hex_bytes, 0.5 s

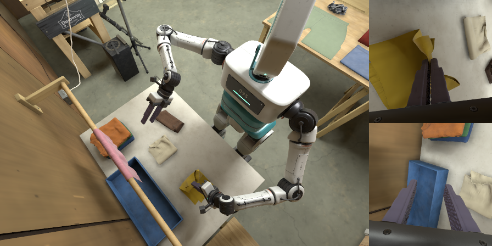R -220 862 418, -54 70 -46, 53 71 46, 50. L 14 1060 126, -50 76 41, -42 -63 66, 3. Base. Camera 1152, -3 91 42, 100 4 0

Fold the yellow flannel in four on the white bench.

8008008008008008009CD7A156F8545B7834808FFF800800800
